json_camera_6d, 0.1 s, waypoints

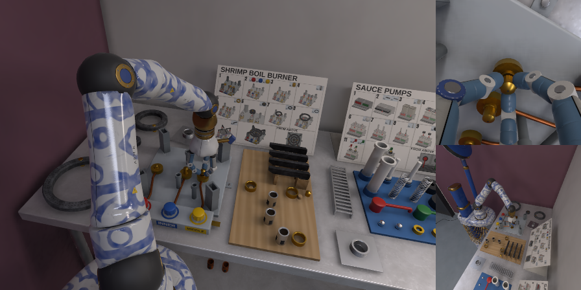R -49 84 928, -6 78 62, -24 59 -77, 13, tips 0 -15 146, 12 7 147, -13 8 146. Base. Camera 701, 6 -78 -62
{"arm": {"position": [-0.049, 0.084, 0.928], "rotation": [0.969, 0.194, -0.155, -0.242, 0.595, -0.766], "gripper": 0.013, "thumb": [0.000, -0.015, 0.146], "index": [0.012, 0.007, 0.147], "middle": [-0.013, 0.008, 0.146]}, "base": [0.000, 0.000, 0.000]}

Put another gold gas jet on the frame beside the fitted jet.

{"arm": {"position": [-0.048, 0.078, 0.924], "rotation": [0.964, -0.122, 0.238, 0.262, 0.614, -0.744], "gripper": 0.017, "thumb": [0.000, -0.018, 0.146], "index": [0.015, 0.008, 0.146], "middle": [-0.014, 0.009, 0.147]}, "base": [0.000, 0.000, 0.001]}
